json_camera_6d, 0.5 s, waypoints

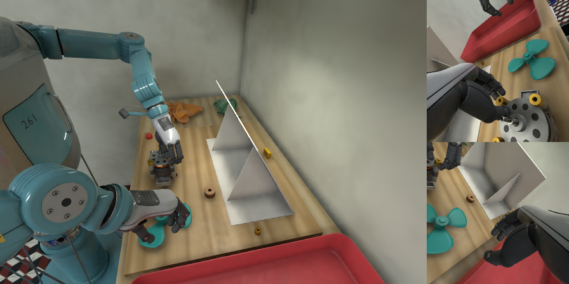R -101 174 404, 0 80 60, 82 -34 45, 32, tips 15 23 124, 24 70 125, 6 70 126. L -137 52 656, -2 80 60, -69 -44 57, 21, tips 15 -29 124, 24 -65 126, 7 -65 125. Base. Camera 547, 1 -80 -60
{"right": {"position": [-0.101, 0.174, 0.404], "rotation": [-0.565, -0.492, 0.662, 0.825, -0.336, 0.455], "gripper": 0.032, "thumb": [0.015, 0.023, 0.124], "index": [0.024, 0.070, 0.125], "middle": [0.006, 0.070, 0.126]}, "left": {"position": [-0.137, 0.052, 0.656], "rotation": [-0.719, 0.410, -0.561, -0.695, -0.443, 0.567], "gripper": 0.021, "thumb": [0.015, -0.029, 0.124], "index": [0.024, -0.065, 0.126], "middle": [0.007, -0.065, 0.125]}, "base": [0.000, 0.000, 0.000]}

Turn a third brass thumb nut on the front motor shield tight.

{"right": {"position": [-0.101, 0.174, 0.404], "rotation": [-0.565, -0.492, 0.662, 0.825, -0.336, 0.455], "gripper": 0.032, "thumb": [0.015, 0.024, 0.124], "index": [0.024, 0.070, 0.125], "middle": [0.006, 0.070, 0.126]}, "left": {"position": [-0.134, 0.052, 0.655], "rotation": [0.157, 0.586, -0.795, -0.988, 0.086, -0.132], "gripper": 0.021, "thumb": [0.015, -0.029, 0.124], "index": [0.024, -0.065, 0.125], "middle": [0.007, -0.065, 0.125]}, "base": [0.000, 0.000, 0.000]}
